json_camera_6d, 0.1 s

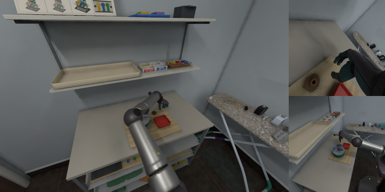R 170 118 1016, 0 82 57, 74 -38 55, 29, tips 15 25 125, 23 69 126, 6 69 125, -10 41 66, -21 39 59. Base. Camera 740, 0 -82 -57
{"arm": {"position": [0.170, 0.118, 1.016], "rotation": [-0.667, -0.423, 0.613, 0.745, -0.381, 0.548], "gripper": 0.029, "thumb": [0.015, 0.025, 0.125], "index": [0.023, 0.069, 0.126], "middle": [0.006, 0.069, 0.125], "ring": [-0.010, 0.041, 0.066], "little": [-0.021, 0.039, 0.059]}, "base": [0.000, 0.000, 0.000]}

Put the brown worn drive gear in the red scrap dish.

{"arm": {"position": [0.160, 0.119, 1.015], "rotation": [-0.680, -0.415, 0.604, 0.733, -0.388, 0.559], "gripper": 0.030, "thumb": [0.015, 0.024, 0.125], "index": [0.023, 0.069, 0.126], "middle": [0.006, 0.070, 0.125], "ring": [-0.010, 0.041, 0.066], "little": [-0.021, 0.039, 0.059]}, "base": [0.000, 0.000, 0.000]}
